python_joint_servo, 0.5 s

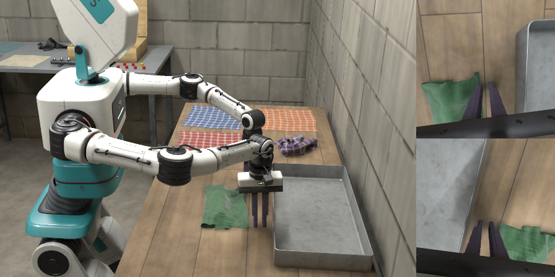R joints 86 24 -94 67 87 -82 -48, 580 -154 17, 4 0 -100, -100 -3 -4, 16. L joints 88 7 -98 57 93 -82 -39, 564 46 17, 0 0 -100, 100 1 0, 16. Torso joints 329. Base. Camera 432 -1441 876, -1 91 -41, 100 1 0
right.servo_j([1.495, 0.411, -1.633, 1.171, 1.519, -1.430, -0.832])
right.gripper.move(0.016)
left.servo_j([1.531, 0.125, -1.712, 1.001, 1.618, -1.431, -0.684])
left.gripper.move(0.016)
torso.move(0.329)
base.move(0.000, 0.000, 0.000)

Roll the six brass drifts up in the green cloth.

right.servo_j([1.522, 0.501, -1.562, 1.233, 1.603, -1.486, -0.638])
left.servo_j([1.580, 0.234, -1.670, 1.106, 1.691, -1.438, -0.474])
